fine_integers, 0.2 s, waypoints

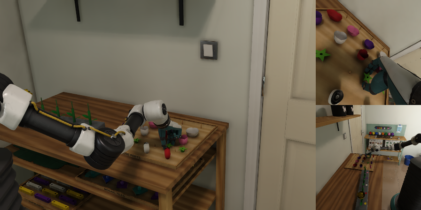R 458 -625 23, 0 -1 -100, 88 -48 0, 31, tips 15 24 125, 24 70 126, 6 69 125, -10 40 66, -21 39 60. Base. Camera -790 -646 693, 93 4 -37, 2 -100 -5
45846,-62534,2302,27011,15964,-72,3069,1451,2386,12455,2355,6965,12574,602,6945,12547,-977,4008,6588,-2147,3924,5966,0,0,0

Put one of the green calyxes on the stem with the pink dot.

45809,-62582,2229,27019,15956,-87,2982,1546,2475,12457,2355,6956,12576,600,6939,12551,-981,4000,6587,-2127,3926,5973,-4,4,1
